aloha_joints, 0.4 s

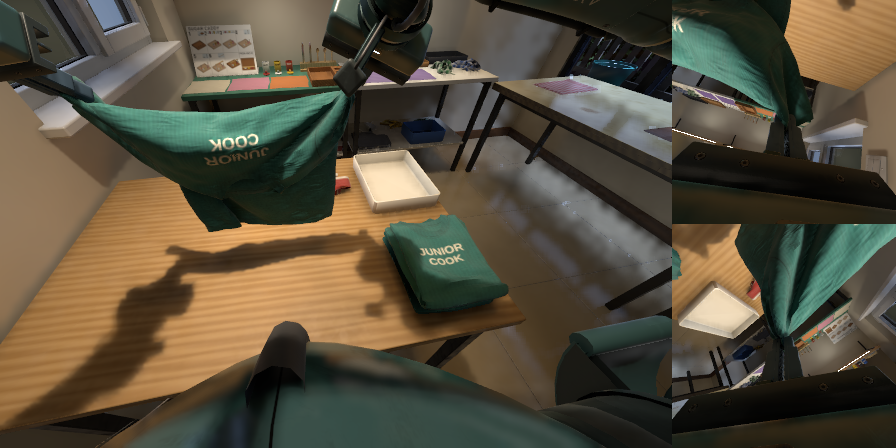R joints 117 40 -87 113 -106 81 -83, 511 -108 1192, 73 12 -67, 20 90 38, 4. L joints 122 66 -92 113 82 -72 50, 516 269 1196, 73 -13 -67, 7 99 -11, 3. Torso joints 378. Base. Head -10 46. Camera 108 -14 1307, 68 -12 -72, -17 -99 0
[2.125, 1.149, -1.604, 1.977, 1.439, -1.258, 0.865, 0.03, 2.044, 0.697, -1.510, 1.972, -1.851, 1.412, -1.443, 0.03, 0.378, 0.000, 0.000, 0.000, -0.173, 0.804]

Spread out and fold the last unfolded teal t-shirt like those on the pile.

[2.130, 1.156, -1.598, 1.980, 1.437, -1.263, 0.871, 0.06, 2.046, 0.695, -1.509, 1.960, -1.865, 1.400, -1.467, 0.00, 0.378, 0.000, 0.000, 0.000, -0.174, 0.805]
